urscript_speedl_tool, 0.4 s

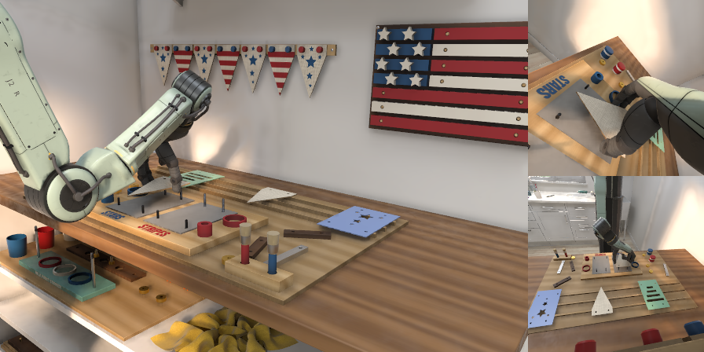R -246 304 1124, 8 99 13, -80 -1 60, 82, tips 19 5 148, 31 102 150, 8 110 150, -13 49 73. Base. Camera 380, 0 24 97, 100 -2 0

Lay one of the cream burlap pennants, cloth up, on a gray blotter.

speedl(in_tool([0.000, 0.001, 0.011, -0.06, 0.01, 0.03]), a=5)
rq_move(107)
set_thumb([0.000, 0.000, 0.000])
set_index([0.000, 0.000, 0.000])
set_middle([0.000, 0.000, 0.000])
set_ring([0.000, 0.000, 0.000])
set_base([0.000, 0.000, 0.000])
